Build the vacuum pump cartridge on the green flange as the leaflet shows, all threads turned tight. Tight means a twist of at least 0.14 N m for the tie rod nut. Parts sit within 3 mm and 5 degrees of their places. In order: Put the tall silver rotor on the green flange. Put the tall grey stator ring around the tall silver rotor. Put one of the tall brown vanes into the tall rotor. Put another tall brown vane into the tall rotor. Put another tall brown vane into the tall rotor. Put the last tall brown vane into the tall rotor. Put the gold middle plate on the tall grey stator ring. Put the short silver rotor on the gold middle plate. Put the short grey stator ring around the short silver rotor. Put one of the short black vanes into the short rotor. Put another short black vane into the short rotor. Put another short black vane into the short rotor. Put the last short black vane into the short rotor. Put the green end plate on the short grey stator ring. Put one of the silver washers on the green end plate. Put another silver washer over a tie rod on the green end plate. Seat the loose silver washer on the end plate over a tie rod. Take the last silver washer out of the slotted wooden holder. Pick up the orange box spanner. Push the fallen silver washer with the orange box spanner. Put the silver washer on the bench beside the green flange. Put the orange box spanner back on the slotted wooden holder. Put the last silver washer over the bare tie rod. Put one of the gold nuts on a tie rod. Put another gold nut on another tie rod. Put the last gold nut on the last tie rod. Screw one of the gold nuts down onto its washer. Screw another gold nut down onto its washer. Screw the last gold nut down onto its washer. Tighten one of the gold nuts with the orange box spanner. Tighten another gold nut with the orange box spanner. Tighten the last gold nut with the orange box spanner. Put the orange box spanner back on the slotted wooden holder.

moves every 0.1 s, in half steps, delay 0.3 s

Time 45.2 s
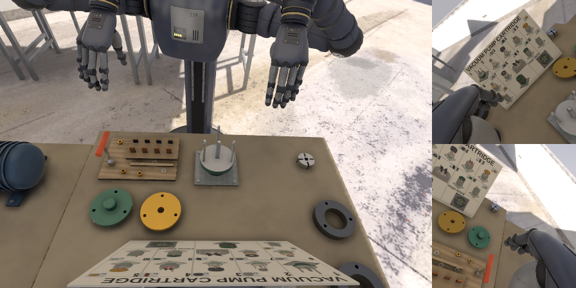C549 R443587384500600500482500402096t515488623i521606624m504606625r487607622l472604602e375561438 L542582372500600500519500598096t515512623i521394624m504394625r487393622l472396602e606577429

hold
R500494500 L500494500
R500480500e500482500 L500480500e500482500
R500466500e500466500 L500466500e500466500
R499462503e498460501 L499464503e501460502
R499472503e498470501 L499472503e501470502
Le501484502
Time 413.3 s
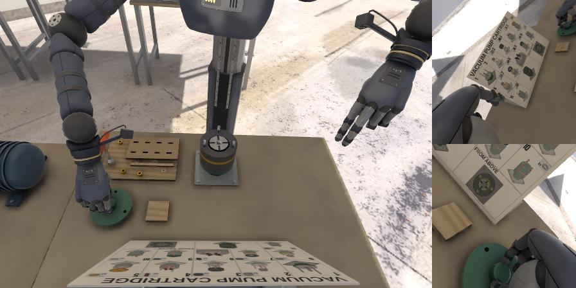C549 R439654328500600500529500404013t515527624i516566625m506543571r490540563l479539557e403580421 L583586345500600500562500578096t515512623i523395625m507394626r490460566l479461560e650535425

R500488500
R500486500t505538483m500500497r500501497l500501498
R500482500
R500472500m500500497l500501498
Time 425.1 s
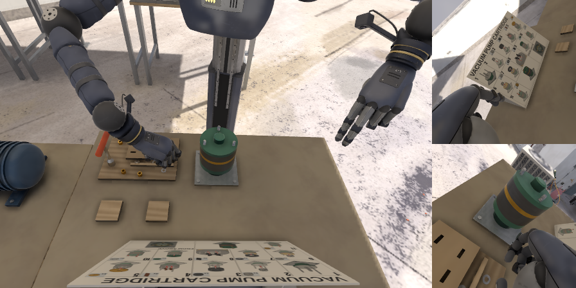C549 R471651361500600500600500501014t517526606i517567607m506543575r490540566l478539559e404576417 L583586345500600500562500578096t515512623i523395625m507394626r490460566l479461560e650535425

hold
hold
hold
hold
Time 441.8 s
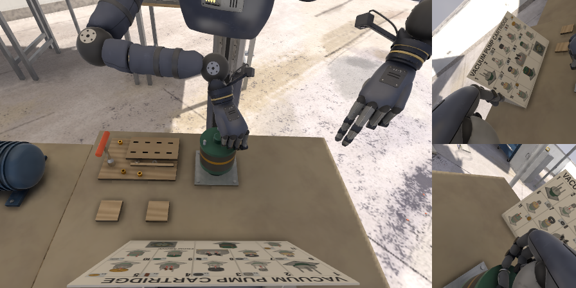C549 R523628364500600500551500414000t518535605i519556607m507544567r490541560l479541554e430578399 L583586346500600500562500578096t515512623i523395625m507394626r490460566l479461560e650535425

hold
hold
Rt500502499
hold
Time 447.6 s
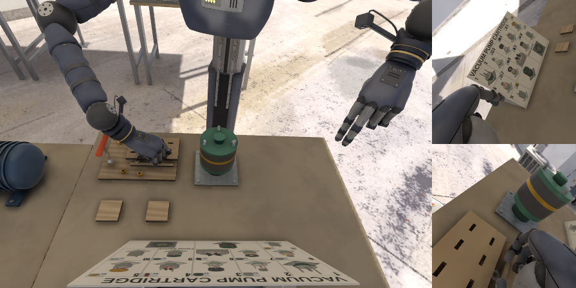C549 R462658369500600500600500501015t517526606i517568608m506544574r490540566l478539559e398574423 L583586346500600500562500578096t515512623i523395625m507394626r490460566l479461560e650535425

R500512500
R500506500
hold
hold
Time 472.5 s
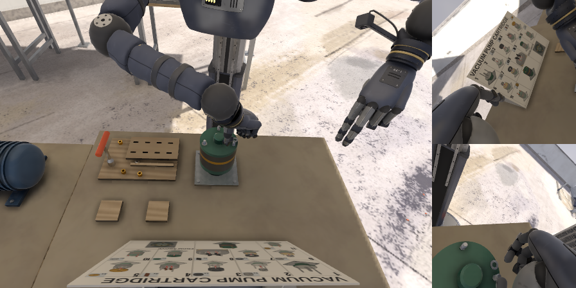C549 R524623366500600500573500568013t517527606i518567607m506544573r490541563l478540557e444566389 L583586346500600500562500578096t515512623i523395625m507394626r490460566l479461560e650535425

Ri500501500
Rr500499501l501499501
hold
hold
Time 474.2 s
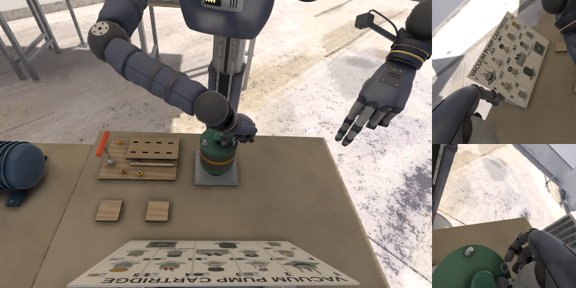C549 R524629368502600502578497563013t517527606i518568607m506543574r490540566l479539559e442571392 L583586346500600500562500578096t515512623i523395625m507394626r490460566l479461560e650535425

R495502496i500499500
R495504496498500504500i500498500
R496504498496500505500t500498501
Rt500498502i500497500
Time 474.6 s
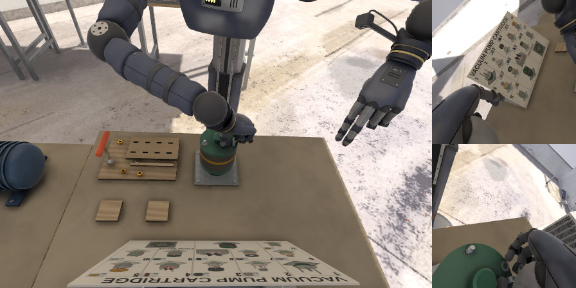C549 R524629367502600502578497563014t517527606i517569608m506543574r490540566l479539559e442571392 L583586346500600500562500578096t515512623i523395625m507394626r490460566l479461560e650535425

Rt500498502i500496500
hold
Ri500496499
Rt499498501
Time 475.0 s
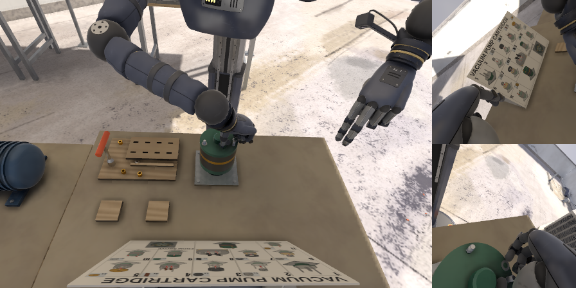C549 R523629367500600500578500563014t517527606i517569609m506543574r490540566l479539559e442571391 L583586346500600500562500578096t515512623i523395625m507394626r490460566l479461560e650535425

hold
Rt500497501i501496498
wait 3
Ri501495497
R497502499
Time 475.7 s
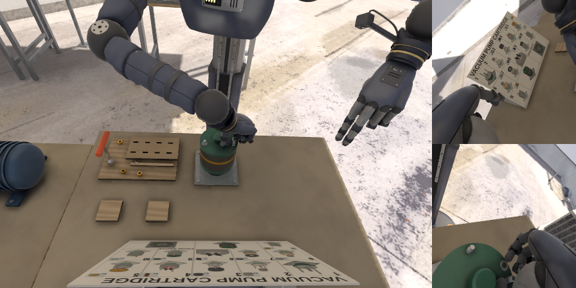C549 R524629367500600500578500563015t517526606i517568608m506543574r490540566l479539559e442571391 L583586346500600500562500578096t515512623i523395625m507394626r490460566l479461560e650535425

R499502503502500499500
R501500502504500495500
R501498502504500495500t499500501
Ri500502501
R498500501502500499500i499503502
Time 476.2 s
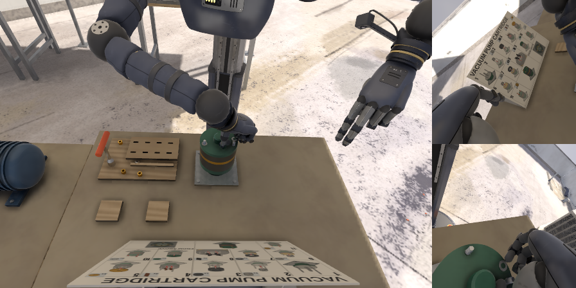C549 R524629367502600501578498563014t517524607i518564606m506543574r490540566l479539559e442571392 L583586346500600500562500578096t515512623i523395625m507394626r490460566l479461560e650535425

R496500498t500501500i499503502
R495502496e497496499
R495500496t501501500e499496498
R495500496e497496499
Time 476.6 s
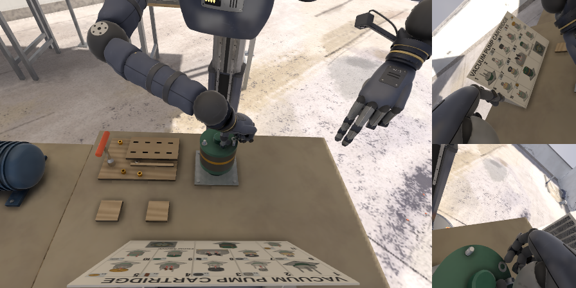C549 R524629367502600502578497563015t516525607i517567608m506543574r490540566l479539559e442571392 L583586346500600500562500578096t515512623i523395625m507394626r490460566l479461560e650535425

hold
hold
hold
hold
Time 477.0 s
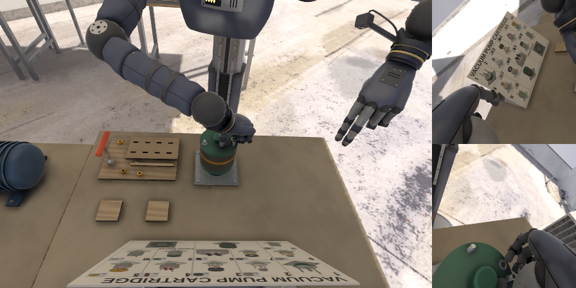C549 R523629367503600502578497563014t517526607i517567608m506543574r490540566l479539559e441570391 L583586346500600500562500578096t515512623i523395625m507394626r490460566l479461560e650535425

hold
Rt500500499
hold
R501500502500488500500
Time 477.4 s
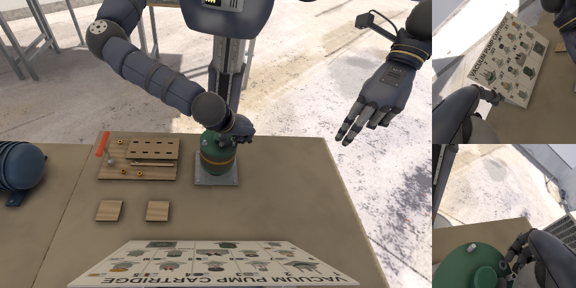C549 R523629367502600502578497563014t517526607i517567608m506543574r490540566l479539559e441570391 L583586346500600500562500578096t515512623i523395625m507394626r490460566l479461560e650535425

R502500506498472501500
R504500507497474502500
R503500505496486505500
R501502502
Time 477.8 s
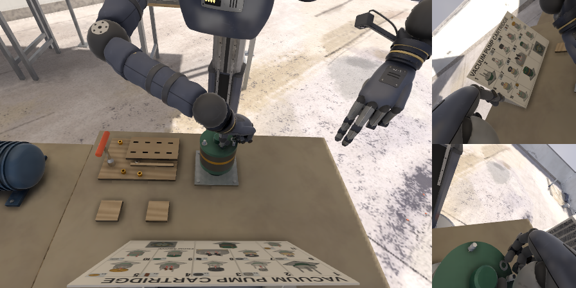C549 R523629367502600502569498572014t517527606i517567608m506543574r490540566l479539559e444570391 L583586346500600500562500578096t515512623i523395625m507394626r490460566l479461560e650535425

R499504503
Ri500501500
hold
hold
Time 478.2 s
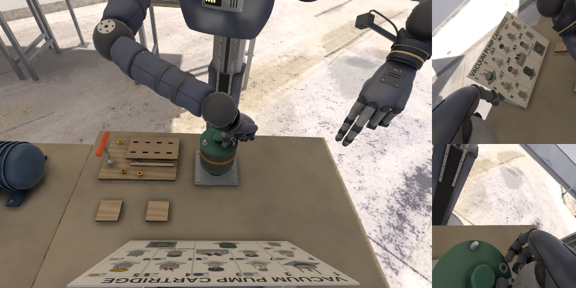C549 R524629368500600500567500575014t517527606i517567607m506543574r490540566l479539559e446569390 L583586346500600500562500578096t515512623i523395625m507394626r490460566l479461560e650535425

Rt500504500i500496501
hold
hold
Rt500503501i500496501
Rt500502500i500496500
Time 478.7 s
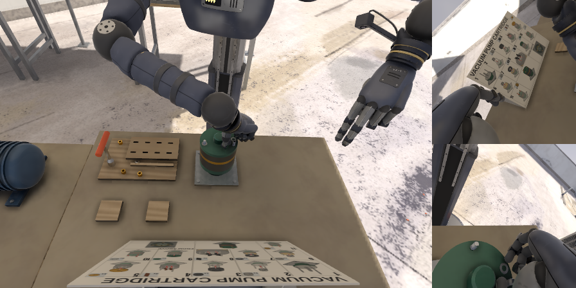C549 R524629368500600500567500575010t517529606i518564607m506543574r490540566l479539559e446570390 L583586346500600500562500578096t515512623i523395625m507394626r490460566l479461560e650535425

Rt500502500i500496500
R499504498t500503500i500495500
hold
Rt500503500i500496501
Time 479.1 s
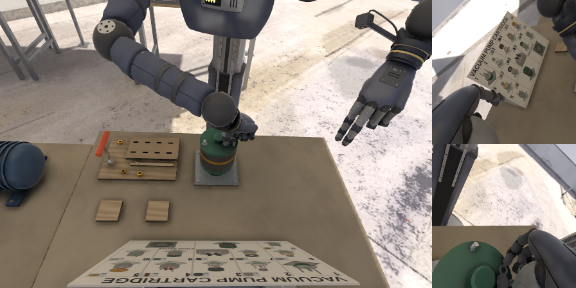C549 R524629368500600500567500575005t517532606i518560607m506543574r490540566l479539559e446570390 L583586346500600500562500578096t515512623i523395625m507394626r490460566l479461560e650535425

Rt500500499i500499499m500500499
Rt501503498i501497498m500500497r500500497l500500498
Rl501500497
Rt501504498i501496499m500500497r500500497
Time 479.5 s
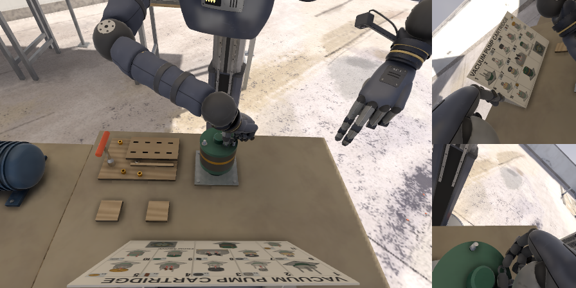C549 R524629368500600500567500575003t517533607i518558607m507543574r490540566l479539559e446569390 L583586346500600500562500578096t515512623i523395625m507394626r490460566l479461560e650535425

Rm500500497r500500497l501501498
Ri500496499m500500497r500500497l500500498
R497500499m500500497r500500497l500500498
R497496499m500500497r500501497l500500498
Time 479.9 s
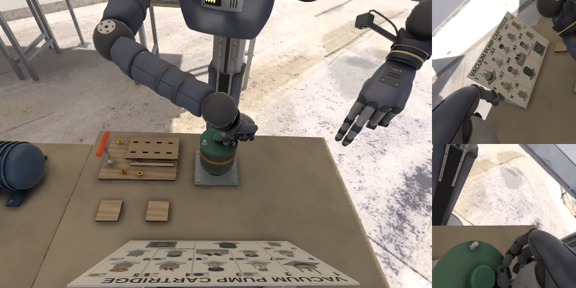C549 R524629368500600500567500575003t518533606i519558607m507544570r490540562l479540556e446570390 L583586346500600500562500578096t515512623i523395625m507394626r490460566l479461560e650535425

R500490500
R500486500m500501498l500501499
R500482500t500502499i501497498r500502499
R500482500m500500501r500501500
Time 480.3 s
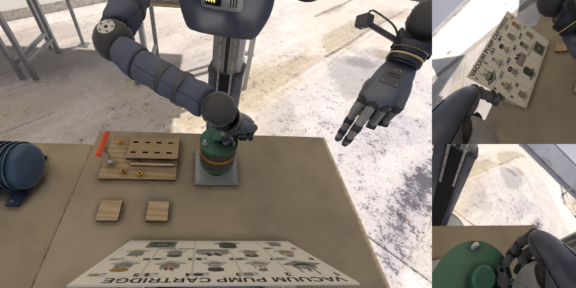C549 R523628368500600500567500575002t518534606i518558608m507544566r490541559l479540553e446569390 L583586345500600500562500578096t515512623i523395625m507394626r490460566l479461560e650535425

R501484494r500500501l500500501
R501488487
R503492483m500500501r500500502
R503496483
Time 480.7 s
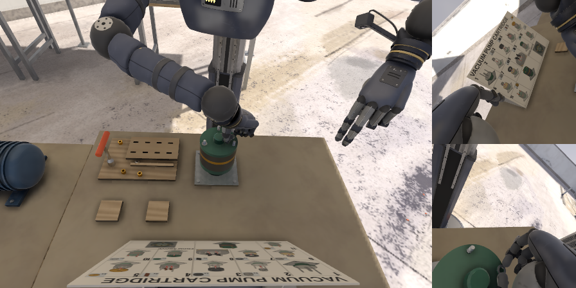C549 R524624367500600500567500575003t518533606i519558608m507544567r490541559l478541553e446568389 L583586346500600500562500578096t515512623i523395625m507394626r490460566l479461560e650535425

R501498487
R500500493
R501500497
hold
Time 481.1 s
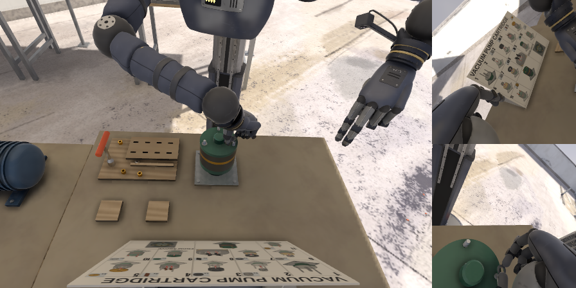C549 R524624364500600500567500575003t518533606i519558608m507544567r490542560l478541554e448567389 L583586345500600500562500578096t515512623i523395625m507394626r490460566l479461560e650535425

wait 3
R500502500
R500504500
R500504500
R502504499
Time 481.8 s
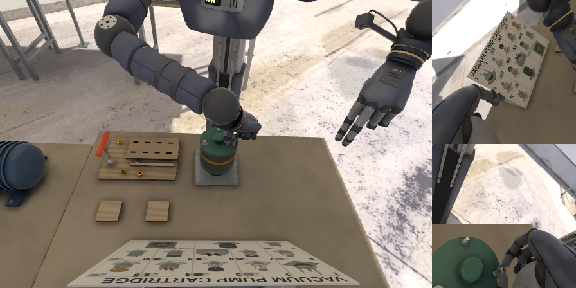C549 R524624363500600500567500575003t518533606i519558608m507544567r490542560l478541554e449567389 L583586346500600500562500578096t515512623i523395625m507394626r490460566l479461560e650535425

hold
R500502500
hold
Rt499501499m500500501l501500501
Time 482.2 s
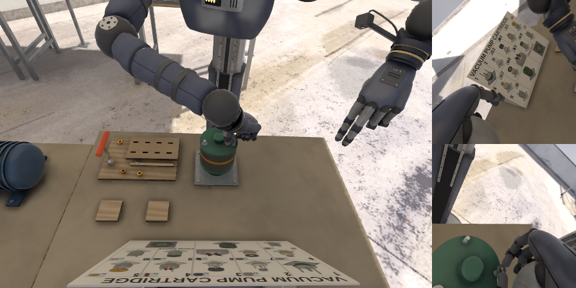C549 R524625363500600500567500575003t518533606i519558608m507544567r490542560l478541554e449567389 L583586346500600500562500578096t515512623i523395625m507394626r490460566l479461560e650535425

hold
hold
hold
hold
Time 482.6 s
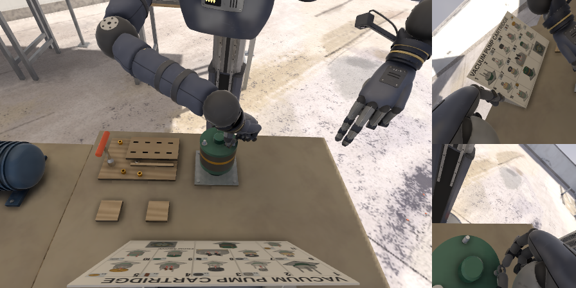C549 R524625363500600500567500575003t517533606i519558608m507544568r490542561l479541555e449567389 L583586346500600500562500578096t515512623i523395625m507394626r490460566l479461560e650535425

R498502501
hold
R500502500
R500502500
hold
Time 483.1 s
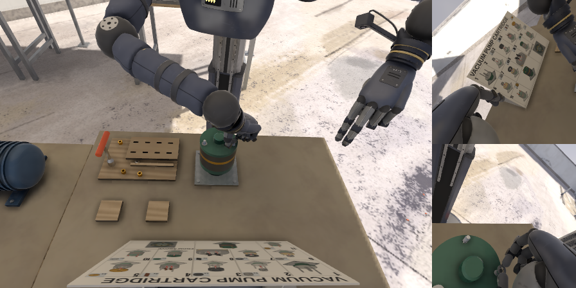C549 R524625363500600500567500575003t517533606i519558608m507544568r490542561l479541555e449567389 L583586346500600500562500578096t515512623i523395625m507394626r490460566l479461560e650535425

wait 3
R500502500
R500504500
R500504500e499494498
R500506500
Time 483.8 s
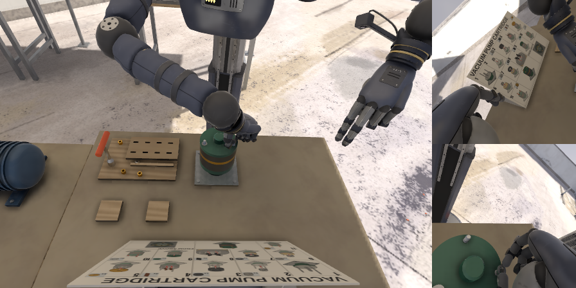C549 R524625363500600500567500575003t517533606i519558608m507544568r490542561l479541555e449568389 L583586346500600500562500578096t515512623i523395625m507394626r490460566l479461560e650535425

R500506500
R498508501
R497510499
R497508499
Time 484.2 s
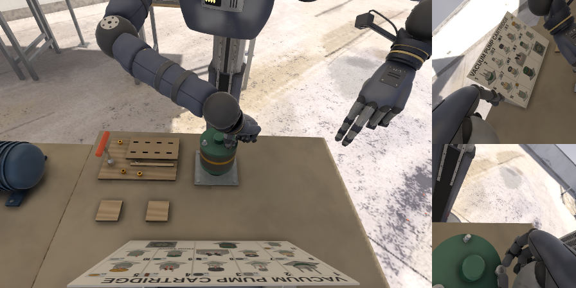C549 R525626363500600500567500575003t517533606i519558608m507544568r490542561l479541555e449567389 L583586346500600500562500578096t515512623i523395625m507394626r490460566l479461560e650535425

R498506501t501501500i500496498m500500499
Rt501502500r500500499l500500499
hold
Rm500500499
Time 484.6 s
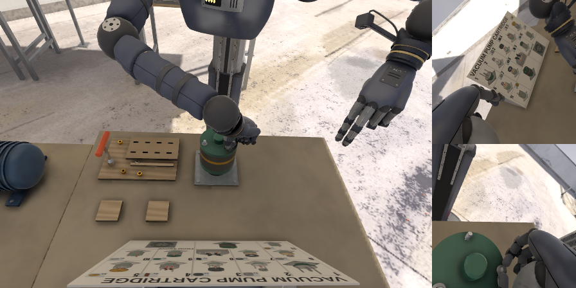C549 R525628363500600500567500575003t517533606i519559608m507544568r490542561l479541555e450568389 L583586346500600500562500578096t515512623i523395625m507394626r490460566l479461560e650535425

Rt501503498r499500499
hold
Rt500502499i500497499
hold
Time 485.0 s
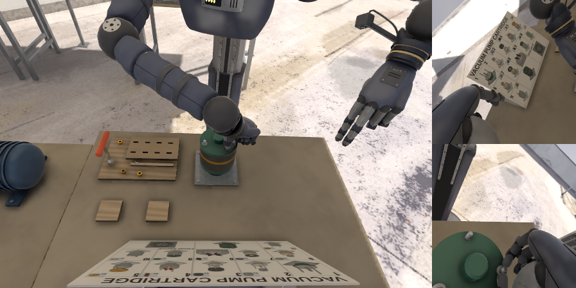C549 R525628363500600500567500575003t518533607i518558607m507544567r490542560l479540554e450568389 L583586346500600500562500578096t515512623i523395625m507394626r490460566l479461560e650535425

Rm500500501r500500501
R497500499l500500501
hold
hold
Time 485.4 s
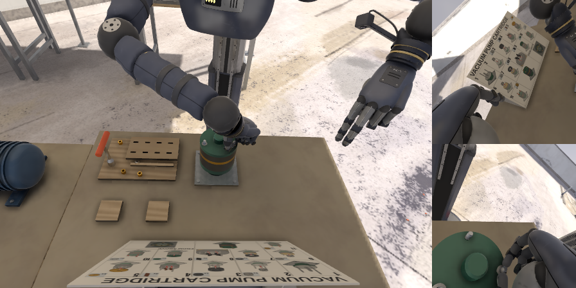C549 R524628363500600500567500575003t517533607i518558608m507544567r490541560l478541554e450568389 L583586346500600500562500578096t515512623i523395625m507394626r490460566l479461560e650535425

Rt500501500i500498499
Rt500499500i500499500l500500499
Rt500498500i500502500
Rt500497500i500503500
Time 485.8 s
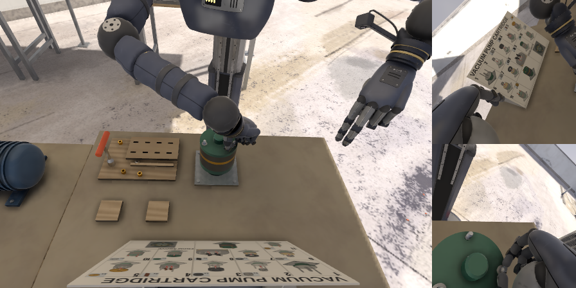C549 R524628363500600500567500575003t517533607i518558608m507544567r490541560l478541555e450568389 L583586346500600500562500578096t515512623i523395625m507394626r490460566l479461560e650535425

Rt500496500i500504499
Rt500494500i499508500m500500502r500500501l501500501
Ri499506500m500500504r500500502l501499503
Rm500500505
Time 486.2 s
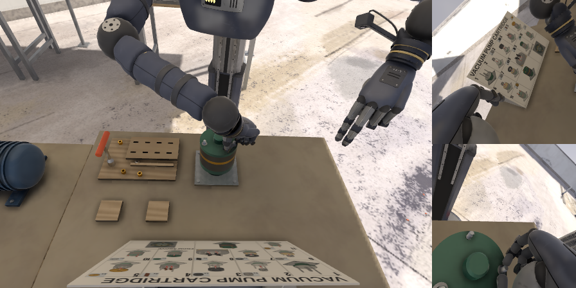C549 R524628363500600500567500575008t517530607i518562608m507544568r490541560l478540554e450568389 L583586345500600500562500578096t515512623i523395625m507394626r490460566l479461560e650535425

Rr500500502l501498503
Rm500500503r500500502l500499502
R498498501r500500502l500500502
R498494501r500500502
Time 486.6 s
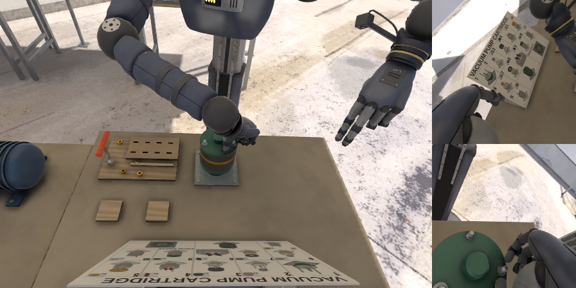C549 R524628363500600500567500575015t517526607i517567608m507544573r490541563l479539557e450568389 L583586345500600500562500578096t515512623i523395625m507394626r490460566l479461560e650535425

R500490500l500500501
R500484500r500499501
R500476500
R500468500
R498466501500502500500
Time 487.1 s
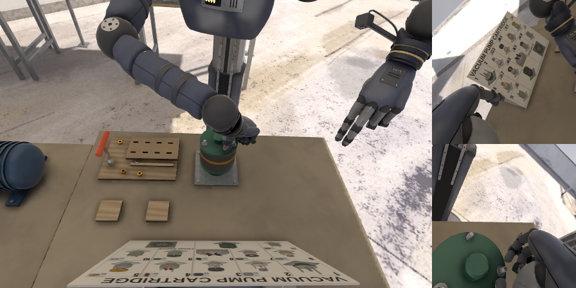C549 R524626363500600500567500575015t517526607i517567608m507544574r490541565l478539559e449567389 L583586345500600500562500578096t515512623i523395625m507394626r490460566l479461560e650535425

R494466502500506500500
R488474501500516500500
R482488502501526502500
R475498502503536501500e449498510
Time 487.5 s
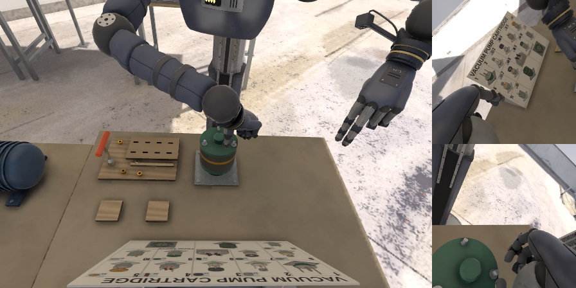C549 R524619363500600500568500573015t517526607i517567608m507544574r490540566l478539559e447564388 L583586345500600500562500578096t515512623i523395625m507394626r490460566l479461560e650535425

R470500501503544501500
R467502501504548502500
R466502504503550501500
R466502504503550501500
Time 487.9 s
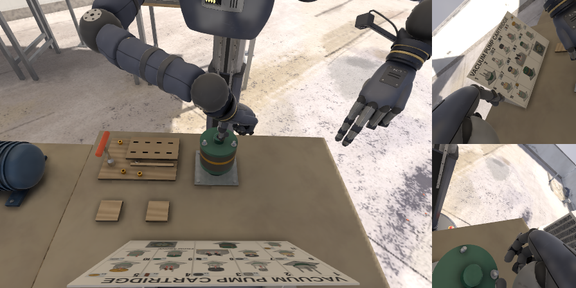C549 R519618364499600502585500553015t517526607i517567608m507544574r490540566l478539559e435564391 L583586345500600500562500578096t515512623i523395625m507394626r490460566l479461560e650535425

R465502502504552499500e439492527
R465502502504552499500
R465500502504550499500
R465500502504550499500
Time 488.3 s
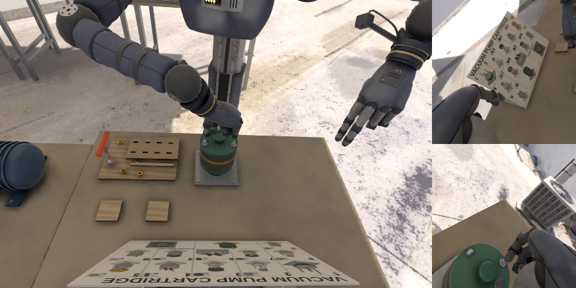C549 R512618364499600504598500522015t517526607i517567608m507544574r490540566l478539559e422563396 L583586346500600500562500578096t515512623i523395625m507394626r490460566l479461560e650535425

R465502502504552499500
R465502502504552499500
R465502502503550498500
R465500502503550498500
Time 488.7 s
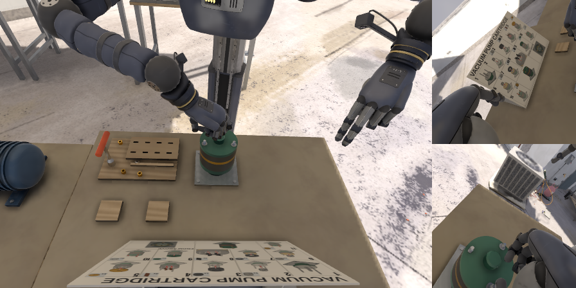C549 R503618364502600508598499478015t517526607i517567608m507544574r490540566l478539559e410562403 L583586345500600500562500578096t515512623i523395625m507394626r490460566l479461560e650535425

R465502505503552498500
R465502505503552498500
R465502502503552498500
R465502502503552498500
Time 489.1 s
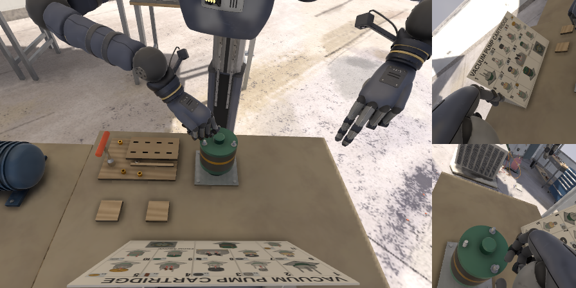C549 R497618365507599508585499447015t517526607i517567608m507544574r490540566l478539559e402562411 L583586346500600500562500578096t515512623i523395625m507394626r490460566l479461560e650535425

R465502502503550498500e481512530
R465502502501550497500
R465502505501552497500
R465502505502552496500
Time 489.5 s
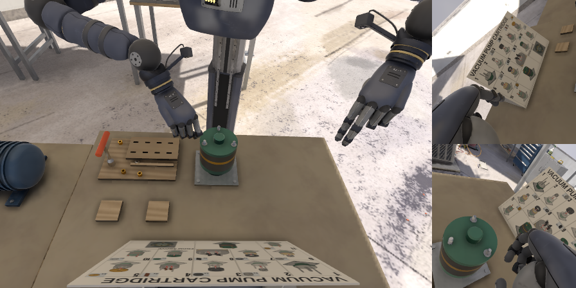C549 R489619366512599507558499418015t517526607i517567608m507544574r490540566l478539559e397565418 L583586346500600500562500578096t515512623i523395625m507394626r490460566l479461560e650535425

R463502503501552497500
R466502504501550497500
R466502504501550497500
R466502504501552497500e503516508
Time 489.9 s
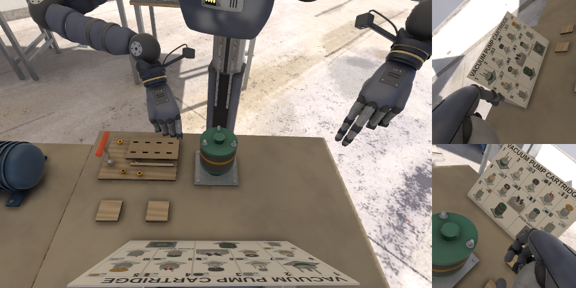C549 R481619366516599502522499402015t517526607i517567608m507544574r490540566l478539559e394570425 L583586346500600500562500578096t515512623i523395625m507394626r490460566l479461560e650535425

R466502504499552496500
R467502505498550497500
R466502504499550498500
R466502504499550498500
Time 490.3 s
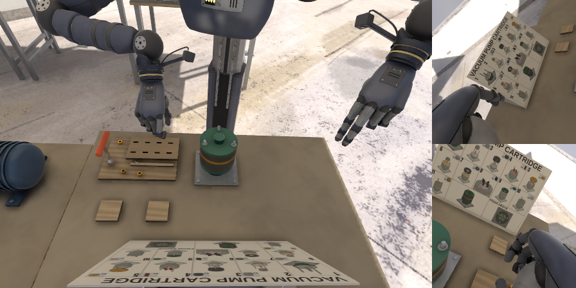C549 R474620367519598495483499402015t517526607i517567608m507544574r490540566l478539559e395574428 L583586346500600500562500578096t515512623i523395625m507394626r490460566l479461560e650535425

R468502502498550497500e514518495
R467502505498552497500e514516493
R467502505499552498500
R469504504499550498500
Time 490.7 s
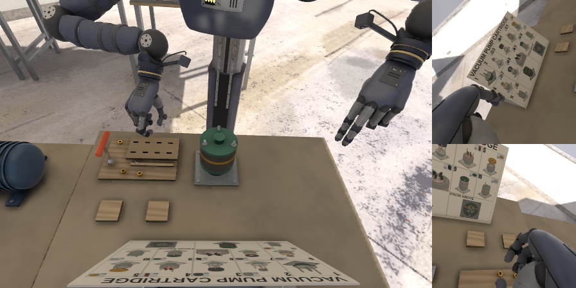C549 R466620367518598487447499415015t517526607i517567608m507544574r490540566l478539559e397579428 L583586346500600500562500578096t515512623i523395625m507394626r490460566l479461560e650535425

R471506503497550499500
R473506504497550499500e525522490
R478508503497548499500e513490472
R482508502497538499500e497450453
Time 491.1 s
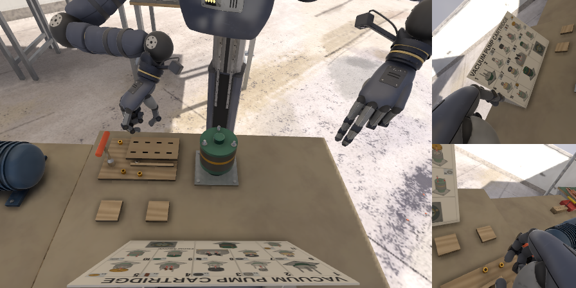C549 R459621368513597479418499442015t517526607i517567608m507544574r490540566l478539559e402584427 L583586346500600500562500578096t515512623i523395625m507394626r490460566l479461560e650535425

R490504500498520501500e494456466
R494500499e497482488
hold
hold
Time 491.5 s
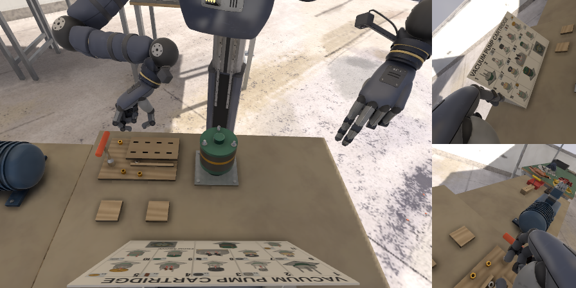C549 R454622368506596473404498471015t517526607i517567608m507544574r490540566l478539559e403578420 L583586345500600500562500578096t515512623i523395625m507394626r490460566l479461560e650535425

hold
hold
R502500499
R503500501
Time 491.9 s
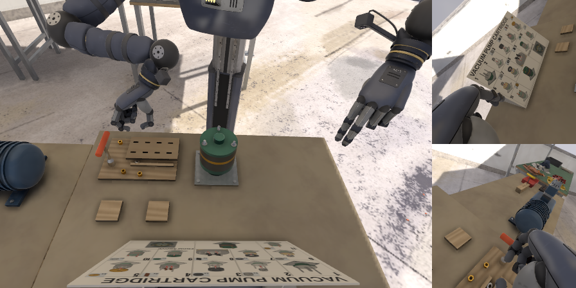C549 R454622368506596474404498471015t517526607i517567608m507544574r490540566l478539559e403578420 L583586346500600500562500578096t515512623i523395625m507394626r490460566l479461560e650535425

hold
hold
R493506500499522498500e501456466
R482516502496542498500e506432445
